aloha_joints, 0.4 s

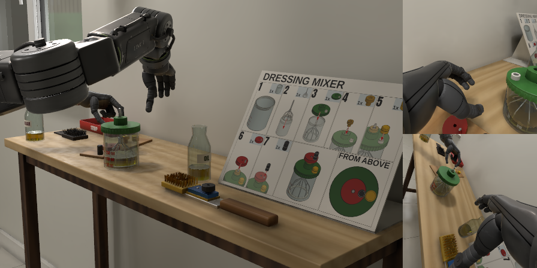R joints 133 87 -119 115 111 -62 -19, 446 -318 209, 7 7 -100, 70 71 10, 81, tips 13 -25 94, 17 104 95, 3 104 96, -11 105 93, -24 99 76. L joints 43 36 -40 99 69 -48 32, 581 63 104, -1 -69 -73, -94 25 -22, 37, tips 13 -15 104, 20 -65 105, 5 -65 105, -8 -34 55, -18 -33 49. Torso joints 683. Base. Camera -256 -1255 394, 65 73 -21, 74 -67 1
[0.752, 0.636, -0.692, 1.733, 1.199, -0.830, 0.560, 0.46, 0.013, -0.015, 0.104, 0.020, -0.065, 0.105, 0.005, -0.065, 0.105, -0.008, -0.034, 0.055, -0.018, -0.033, 0.049, 2.326, 1.523, -2.069, 2.010, 1.934, -1.077, -0.330, 1.00, 0.013, -0.025, 0.094, 0.017, 0.104, 0.095, 0.003, 0.104, 0.096, -0.011, 0.105, 0.093, -0.024, 0.099, 0.076, 0.683, 0.000, 0.000, 0.000]

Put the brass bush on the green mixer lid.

[0.967, 0.589, -0.774, 1.486, 1.332, -1.018, 0.163, 0.47, 0.012, -0.014, 0.105, 0.020, -0.065, 0.105, 0.005, -0.065, 0.105, -0.008, -0.033, 0.055, -0.018, -0.032, 0.050, 2.326, 1.524, -2.069, 2.011, 1.934, -1.078, -0.330, 1.00, 0.013, -0.025, 0.094, 0.018, 0.104, 0.095, 0.003, 0.104, 0.096, -0.011, 0.105, 0.093, -0.024, 0.100, 0.075, 0.683, 0.000, 0.000, 0.000]
